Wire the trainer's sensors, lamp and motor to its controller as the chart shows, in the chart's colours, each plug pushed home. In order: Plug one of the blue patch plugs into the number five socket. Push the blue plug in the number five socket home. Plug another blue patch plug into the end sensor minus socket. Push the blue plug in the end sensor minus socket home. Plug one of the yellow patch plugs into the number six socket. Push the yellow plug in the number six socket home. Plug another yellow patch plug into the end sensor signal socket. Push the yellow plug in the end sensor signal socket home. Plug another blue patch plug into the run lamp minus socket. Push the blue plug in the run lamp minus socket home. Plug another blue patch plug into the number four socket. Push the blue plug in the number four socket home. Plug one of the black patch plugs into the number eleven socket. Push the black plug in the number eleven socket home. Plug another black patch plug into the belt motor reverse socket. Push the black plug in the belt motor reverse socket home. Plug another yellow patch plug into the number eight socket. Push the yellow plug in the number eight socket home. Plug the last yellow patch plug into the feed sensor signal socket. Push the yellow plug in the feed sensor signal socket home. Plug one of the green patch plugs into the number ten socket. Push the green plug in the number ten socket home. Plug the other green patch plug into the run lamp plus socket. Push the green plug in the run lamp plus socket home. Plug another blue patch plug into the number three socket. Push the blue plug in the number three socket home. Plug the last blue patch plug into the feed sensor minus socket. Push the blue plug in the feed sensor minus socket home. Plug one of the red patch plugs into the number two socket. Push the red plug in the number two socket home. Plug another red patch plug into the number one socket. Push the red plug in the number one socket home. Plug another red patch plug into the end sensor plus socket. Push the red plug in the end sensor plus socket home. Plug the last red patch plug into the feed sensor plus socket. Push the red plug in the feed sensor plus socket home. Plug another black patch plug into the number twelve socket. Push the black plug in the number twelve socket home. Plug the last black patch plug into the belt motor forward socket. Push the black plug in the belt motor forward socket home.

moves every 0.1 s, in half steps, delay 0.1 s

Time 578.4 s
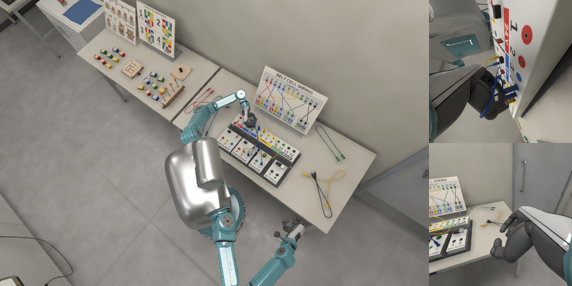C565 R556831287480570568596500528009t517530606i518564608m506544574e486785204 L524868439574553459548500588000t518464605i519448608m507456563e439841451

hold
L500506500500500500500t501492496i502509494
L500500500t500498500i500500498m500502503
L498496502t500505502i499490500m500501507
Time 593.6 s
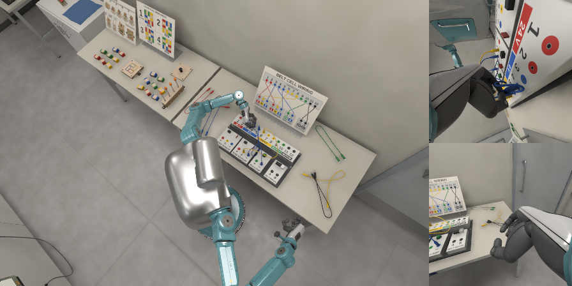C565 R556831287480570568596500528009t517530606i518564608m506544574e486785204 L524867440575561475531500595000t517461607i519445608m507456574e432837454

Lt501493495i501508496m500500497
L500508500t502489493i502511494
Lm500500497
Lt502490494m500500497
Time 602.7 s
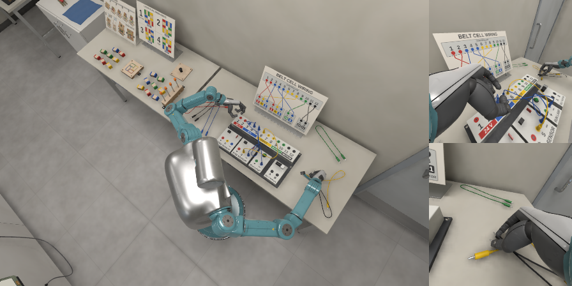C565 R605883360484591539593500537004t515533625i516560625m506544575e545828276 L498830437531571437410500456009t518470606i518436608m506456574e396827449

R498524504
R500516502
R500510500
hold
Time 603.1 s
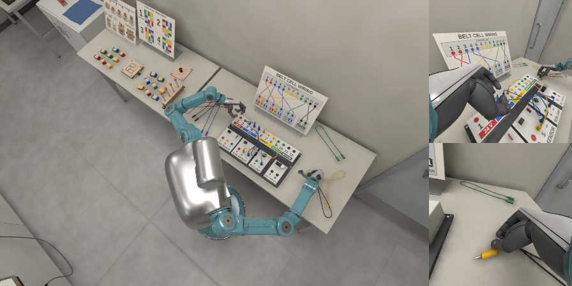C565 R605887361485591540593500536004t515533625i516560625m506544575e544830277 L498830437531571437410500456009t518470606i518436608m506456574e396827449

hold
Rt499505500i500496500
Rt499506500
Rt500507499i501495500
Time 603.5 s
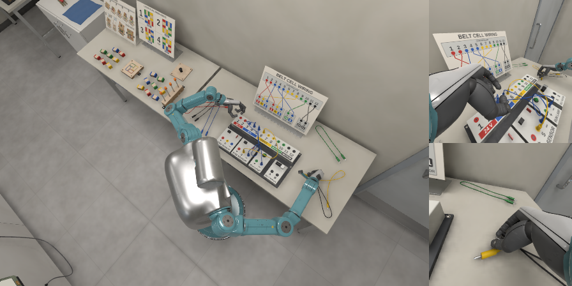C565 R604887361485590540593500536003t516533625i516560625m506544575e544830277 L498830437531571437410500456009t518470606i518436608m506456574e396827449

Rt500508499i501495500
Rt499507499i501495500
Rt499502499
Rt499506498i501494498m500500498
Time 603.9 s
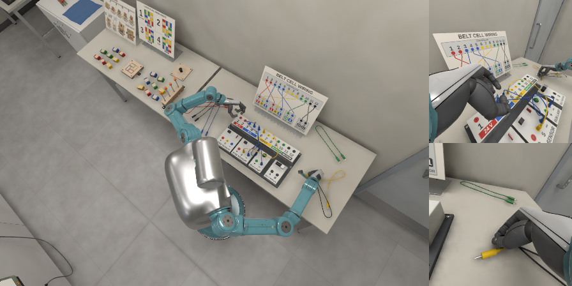C565 R604887361485590540593500536000t516540625i517554626m506544575e544830277 L498830437531571437410500456009t518470606i518436608m506456574e396827449

Rt499507497i501493497m500500497
Rt499507498m500500497
R500504498m500500497
Rm500500497
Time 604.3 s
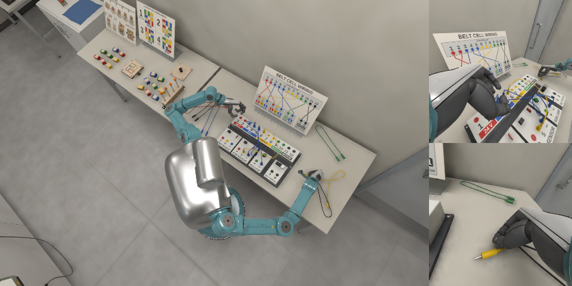C565 R604887361485590540593500536000t516542624i517551625m506544572e544830277 L498830437531571437410500456009t518470606i518436608m506456574e396827449

R500496498m500500497
R500484498m500500497
R506466501500506500500
R513452506500514500500t500507498i501493498m500500498
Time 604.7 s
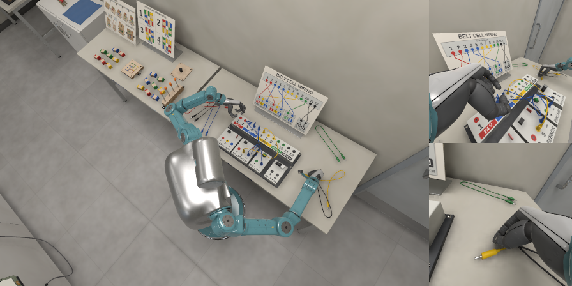C565 R604886361485591540593500536000t516542624i517552625m506544568e544829277 L498830437531571437410500456009t518470606i518436608m506456574e396827449

R529456511500522500500i501492497m500500497
R547466514500528500500t501509497i502490497
R559486515500528500500t501510496i502490496m500500497
R560500517500524500500i502490496m500501498
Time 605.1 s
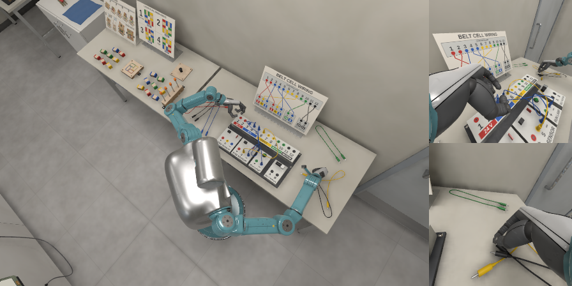C565 R610877363490591541598500522000t515542624i517552625m507544565e546826280 L498830437531571437410500456009t518470606i518436608m506456574e396827449

R560510517498520498500
R550518518498518498500t501509497i501491497m500501499
R526532519500520498500t500503499i500497499
R508538519500518498500t500502499i500497499m500499502
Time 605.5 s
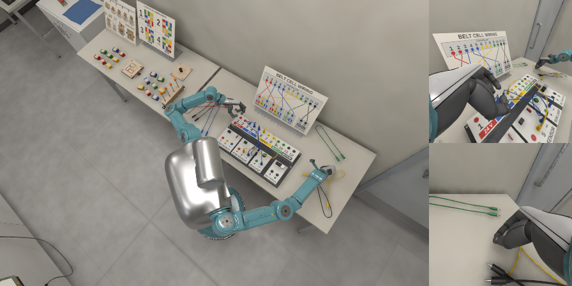C565 R623879366497591542600501507000t515542624i517552625m506545563e544822299 L498830437531571437410500456009t518470606i518436608m506456574e396827449

R499530510i500497499m500499503e468482587
R497512506498504500500m500499504e479484554
R500502500e492494517
Re498500504
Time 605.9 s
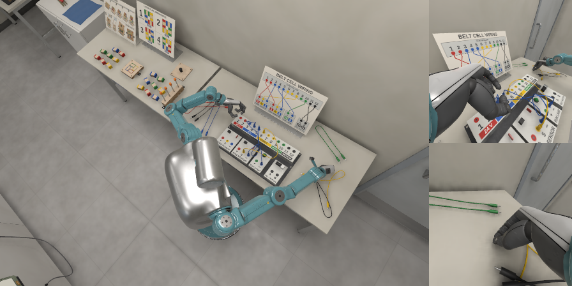C565 R623884369500591542600500498000t515541624i517553626m506544566e538819314 L498830437531571437410500456009t518470606i518436608m506456574e396827449

Rm500500501
hold
Ri501497499
Rt500500499i500500499m500500502
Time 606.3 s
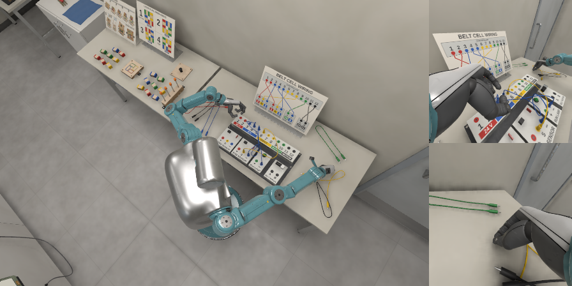C565 R623884369501591542600500498000t515541624i517553626m506544568e538819315 L498830437531571437410500456009t518470606i518436608m506456574e396827449

Rt500494500i499506500m500500504
Rt500489500i498512500m500500506
Rt500489501m500500502
Rm500500502
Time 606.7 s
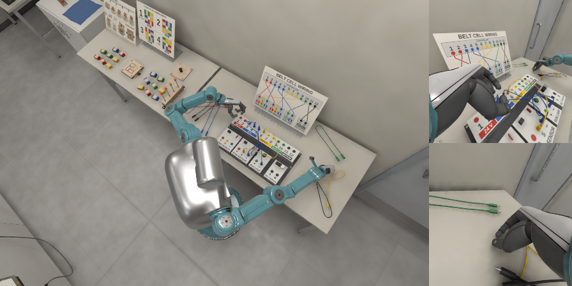C565 R623884369501591542600500498003t515534624i516560625m507544573e538819315 L498830437531571437410500456009t518470606i518436608m506456574e396827449

Rt500497500m500500501
hold
hold
R502496500e509508477
R500492496e520516448
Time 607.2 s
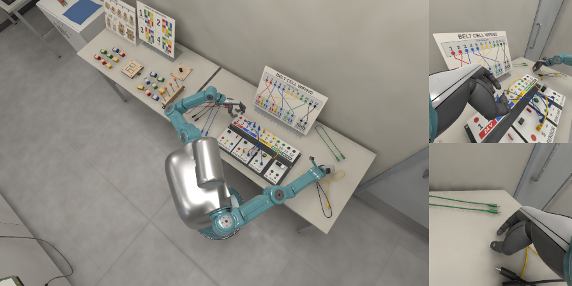C565 R623884369501591542600500498010t515529624i515564625m507544574e539820313 L498830437531571437410500456009t518470606i518436608m506456574e396827449

R499484490e524514430
R498474486e524506430
R498464482t500501500e522498434
R498458480e519492440
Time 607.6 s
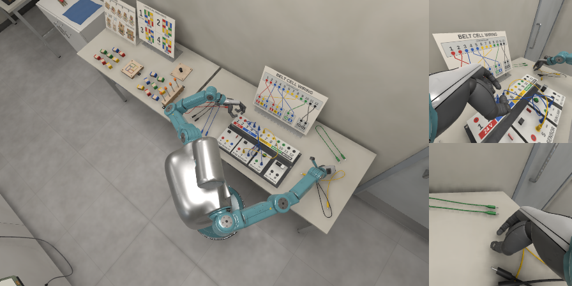C565 R623881367501591542600500498010t515529624i515564625m507544574e543822303 L498830437531571437410500456009t518470606i518436608m506456574e396827449

R500468484e513492461 L500500500
Re502496486
hold
hold
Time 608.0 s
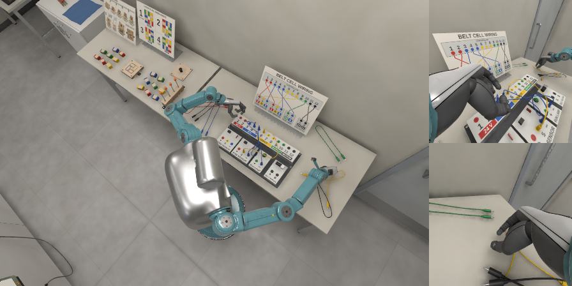C565 R623875364501591542600500498009t515530624i515564625m507544574e546820294 L498830437531571437410500456009t518470606i518436608m506456574e396827449

hold
hold
R476506495500484500500
R451512490500466500500
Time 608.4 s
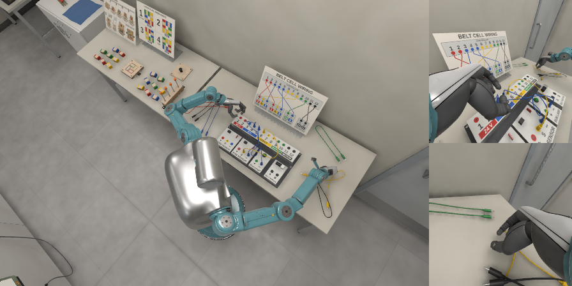C565 R622875364499591542600500502009t515530624i515564625m507544574e546821292 L498830437531571437410500456009t518470606i518436608m506456574e396827449

R440516483502458500500
R439516485502458500500
R439516489500458500500
R443518489500460500500e497506455
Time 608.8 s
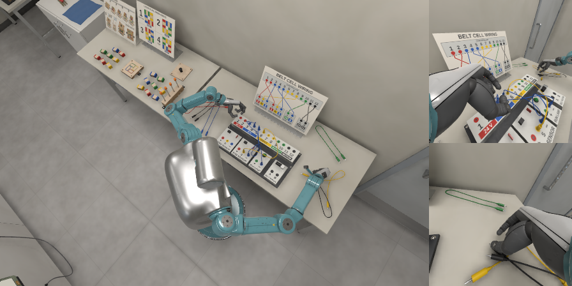C565 R610878361489591541596500528009t515530624i515564625m507544574e546825280 L498830437531571437410500456009t518470606i518436608m506456574e396827449

R465528492502474500500
R488536497
R498534502500498502500
R498524502
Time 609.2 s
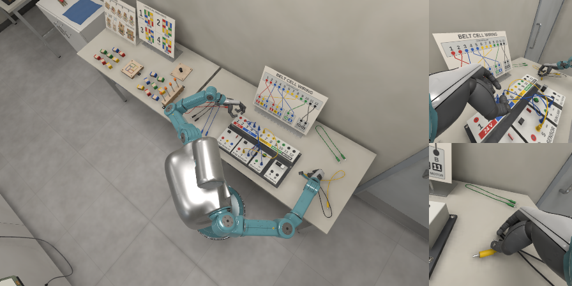C565 R604885360482591539591500542009t515530624i515564625m507544574e545828276 L498830437531571437410500456009t518470606i518436608m506456574e396827449

R500512500
R500508498
R506502497
R513500495
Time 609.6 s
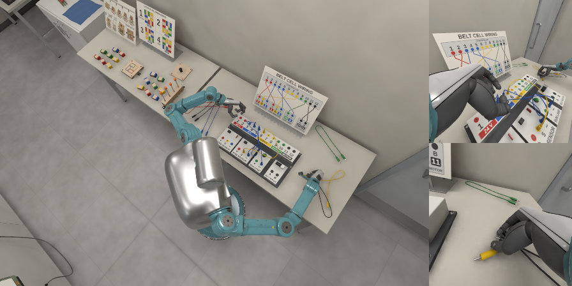C565 R604887360482591538591500542009t515530624i515564625m507544574e544828277 L498830437531571437410500456009t518470606i518436608m506456574e396827449

R513500493
R509502491
R505502489
R504504486
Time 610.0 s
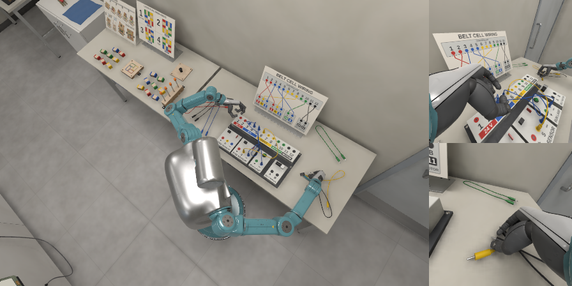C565 R606887358482591538591500542009t515530624i515564625m507544574e544828277 L498830437531571437410500456009t518470606i518436608m506456574e396827449

Rt500499501
R500506496t499499501
hold
hold
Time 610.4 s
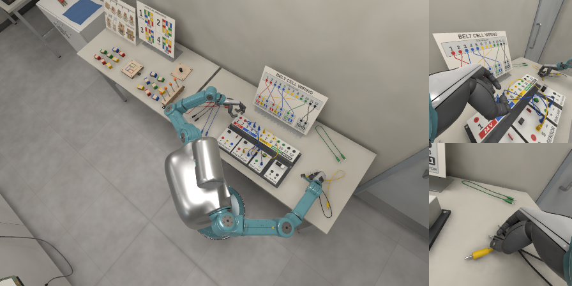C565 R607887357482591539591500542009t516530625i515564625m507544574e544828276 L498830437531571437410500456009t518470606i518436608m506456574e396827449

Rt498498500
Rt498504500i500496500
Rt498505500i500495500
Ri501495500
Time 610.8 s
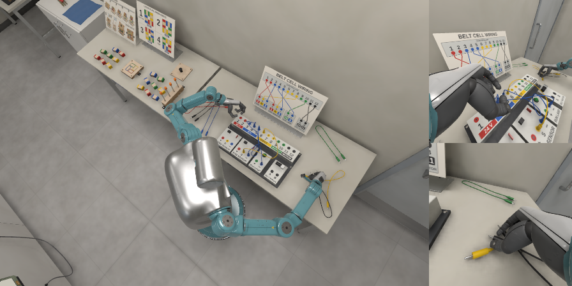C565 R607887357482591539591500542006t517531625i515562626m507544574e544828276 L498830437531571437410500456009t518470606i518436608m506456574e396827449

Rt499507499i501495500
Rt499508499i501495500
Ri500495500
Rt498505498i500497498
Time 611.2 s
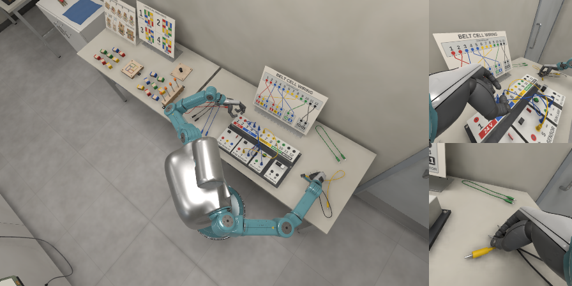C565 R606887357482591539591500542002t517534625i516558626m507544574e544828276 L498830437531571437410500456009t518470606i518436608m506456574e396827449

Rt499508497i501493497m500500498
Rt499512496i502489496m500500497
Ri501490497m500500497
Rt499512496m500500497
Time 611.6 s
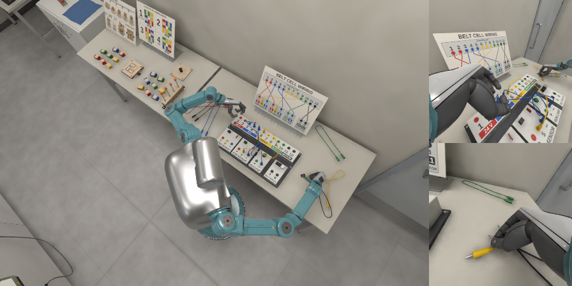C565 R606887357482591539591500542001t517535625i516557625m507544571e544828276 L498830437531571437410500456009t518470606i518436608m506456574e396827449

Rm500500497
Rm500500497
hold
Rm500500497
hold
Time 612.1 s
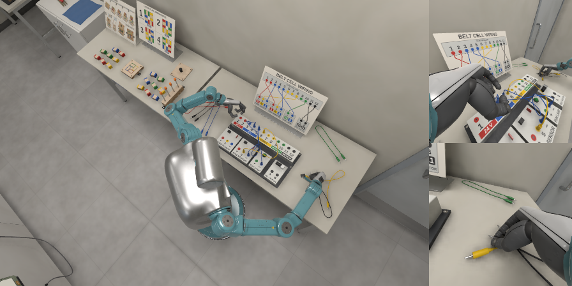C565 R607887357482591539591500542000t517535625i516557625m507544567e544828276 L498830437531571437410500456009t518470606i518436608m506456574e396827449

R500496500
R498486500t499510497i501492497m500500497
R482472484500504500500t500507498i501494498
R457466459500510500500t500504499i500497499m500500499
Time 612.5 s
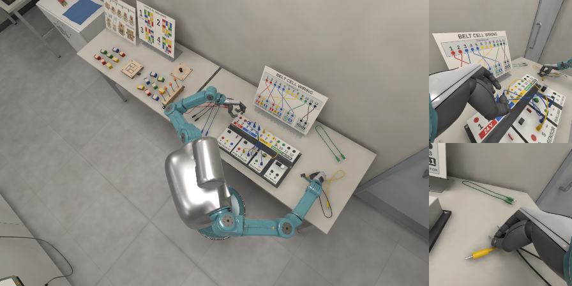C565 R605884356483591538591500541000t516536624i516558626m507544564e545827273 L499830437531571437410500456009t518470606i518436608m506456574e396827449

R440478443500512500500t501505499i501496499m500500502
R435494440502514500500t501506498i501494498
R436504442502514500500t501507498e470502416
R436506442500514502500i501493498
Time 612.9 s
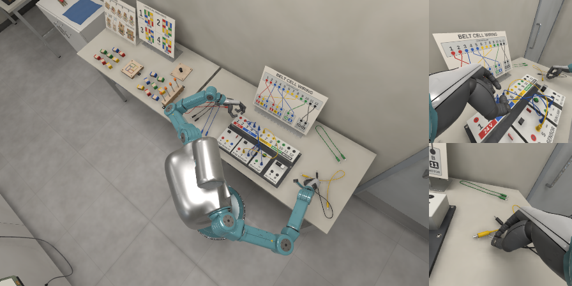C565 R594881345487591540594499533001t516535625i516558626m507544565e541828257 L498830437531571437410500456009t518470606i518436608m506456574e396827449

R455516458500510502500t500508498i501492498m500500499
R480532482i501492497m500500498
R496530498t501508498
R500516502t501505498i501495498
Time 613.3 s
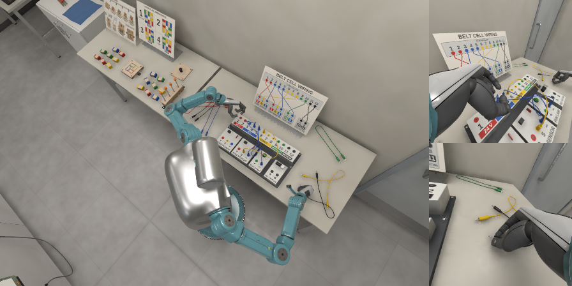C565 R587886338489590541596500527001t516535625i516557625m507545564e536829247 L498830437531571437410500456009t518470606i518436608m506456574e396827449

Ri500497499m500500501
Rm500500503
Rt501505499
Rt501503499
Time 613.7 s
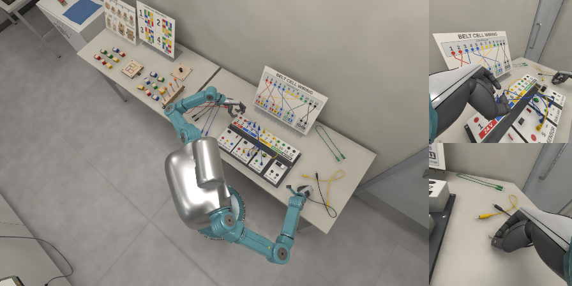C565 R587887338489591541596500527001t516535624i516558625m507544566e536830247 L498830437531571437410500456009t518470606i518436608m506456574e396827449

R500500500t500501500i500498500m500500499
Rt500499500i500501500m500500498
R500498498t500499500
R501494494t500498500i500502500
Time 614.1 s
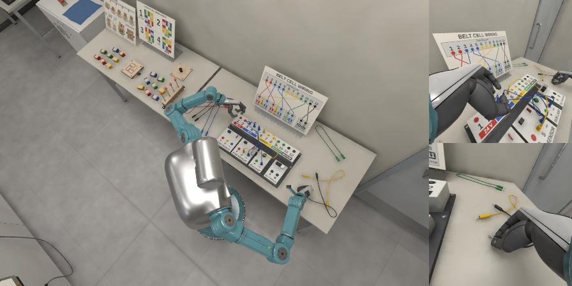C565 R587887338489591541596500527003t516534625i516559626m507545565e536830247 L498830437531571437410500456009t518470606i518436608m506456574e396827449

R503484488t500498500i500503500
R506474483t500497500i500504500m500500502
R507466477i499503500m500499505
R505462474t499498500m499500504
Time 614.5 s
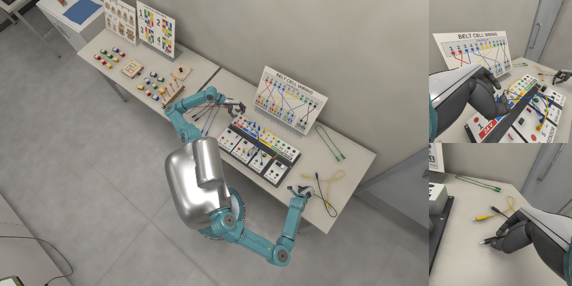C565 R588883335489590541596500527007t516532624i516562626m507544566e536828245 L498830437531571437410500456009t518470606i518436608m506456574e396827449

R504472480m499501504
Rm499501503
Rm500500502
Rm500500502
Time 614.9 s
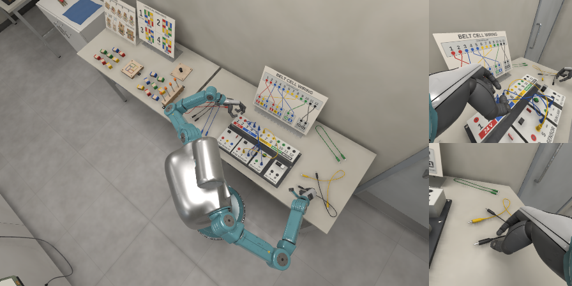C565 R588878332489591541596500527009t515530624i515564626m506545571e536825241 L498830437531571437410500456009t518470606i518436608m506456574e396827449

Rm500500502
hold
hold
Rm500499501
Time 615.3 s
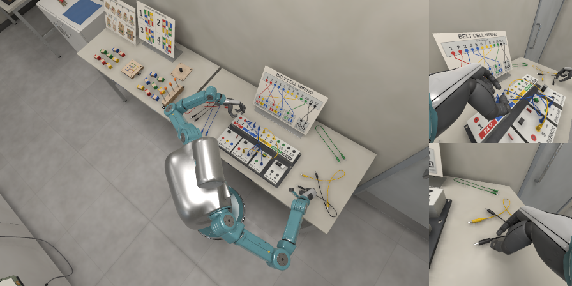C565 R588878332489591541596500527009t515530624i515564626m506544573e536825242 L498830437531571437410500456009t518470606i518436608m506456574e396827449

hold
hold
hold
Rt500497501i500504501
Rt499486502i499517502
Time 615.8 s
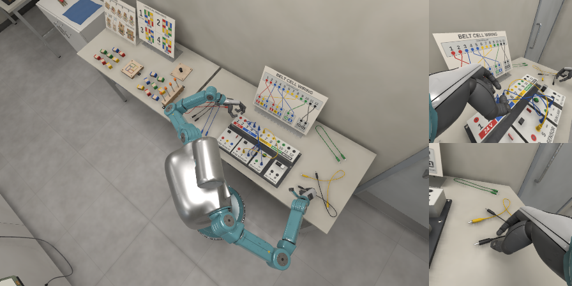C565 R588878332489591541596500527009t515530625i515564626m506543574e536825242 L498830437531571437410500456009t518470606i518436608m506456574e396827449

Rt500471501i499531500
Rt500465498i500533497
Rt501471496i501525496
hold
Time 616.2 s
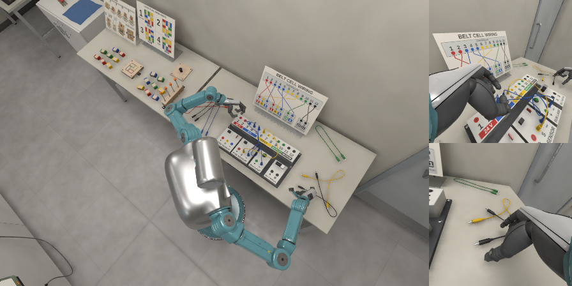C565 R588878332489591541596500527062t515495625i515601625m506543574e536825242 L498830437531571437410500456009t518470606i518436608m506456574e396827449

hold
hold
Rt500499500
B500497502
B501490508
